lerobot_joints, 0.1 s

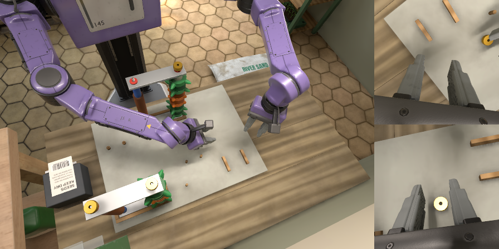R joints 81 3 84 53 107 53 -66, 593 156 90, 4 70 -71, 100 -7 0, 36. L joints 98 40 81 63 75 94 -55, 658 276 172, 13 -16 -98, -75 -66 1, 35. Torso joints 696. Base. Camera 785 -66 786, -34 22 -91, 42 91 6
{"right_j1.pos": 80.7, "right_j2.pos": 2.7, "right_j3.pos": 84.1, "right_j4.pos": 53.5, "right_j5.pos": 106.5, "right_j6.pos": 53.1, "right_j7.pos": -65.6, "right_grip.pos": 39, "left_j1.pos": 97.8, "left_j2.pos": 39.8, "left_j3.pos": 80.6, "left_j4.pos": 62.6, "left_j5.pos": 75.0, "left_j6.pos": 93.8, "left_j7.pos": -55.2, "left_grip.pos": 37, "t1.pos": 695.6, "forward.pos": 0.0, "left.pos": 0.0, "turn_left.pos": 0.0}

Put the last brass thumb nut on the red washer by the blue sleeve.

{"right_j1.pos": 80.6, "right_j2.pos": 2.7, "right_j3.pos": 84.1, "right_j4.pos": 53.5, "right_j5.pos": 106.5, "right_j6.pos": 53.0, "right_j7.pos": -65.6, "right_grip.pos": 39, "left_j1.pos": 89.5, "left_j2.pos": 36.8, "left_j3.pos": 83.6, "left_j4.pos": 58.0, "left_j5.pos": 73.5, "left_j6.pos": 83.6, "left_j7.pos": -41.8, "left_grip.pos": 37, "t1.pos": 695.9, "forward.pos": 0.0, "left.pos": 0.0, "turn_left.pos": 0.0}
